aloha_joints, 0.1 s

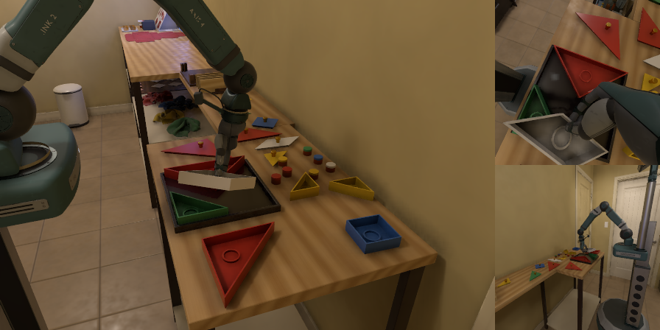R joints -6 35 108 48 -61, 459 20 82, -37 -57 -73, 19 72 -66, 0, tips 15 31 125, 20 44 118, 5 46 116. Torso joints 686. Base. Camera 266 -731 532, 29 83 -48, 94 -34 -1
[-0.106, 0.608, 1.881, 0.835, -1.068, 0.00, 0.015, 0.031, 0.125, 0.020, 0.044, 0.118, 0.005, 0.046, 0.116, 0.686, 0.000, 0.000, 0.000]

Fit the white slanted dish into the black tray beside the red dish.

[-0.159, 0.560, 1.970, 0.809, -1.325, 0.00, 0.016, 0.038, 0.123, 0.020, 0.042, 0.117, 0.004, 0.045, 0.116, 0.686, 0.000, 0.000, 0.000]
